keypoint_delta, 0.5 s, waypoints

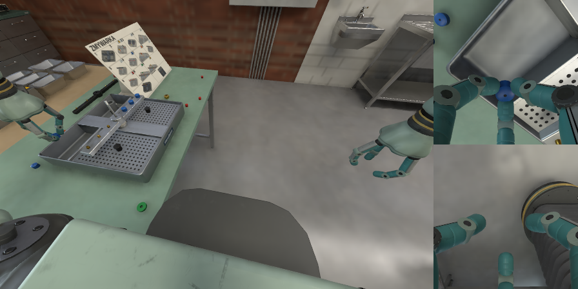R 451 370 228, 0 100 0, -66 0 -75, 48, tips 0 -32 147, 28 16 147, -28 16 147. L -543 353 330, -1 100 0, 44 1 90, 14, tips 0 14 146, 13 -8 146, -13 -8 146. Base. Camera 473, 0 78 63, 100 0 0

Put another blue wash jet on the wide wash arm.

R500500500503500504497500497t500500500i500500500m499499500 L619475512488499488519500509t500490495i487507493m514509492 B500500500
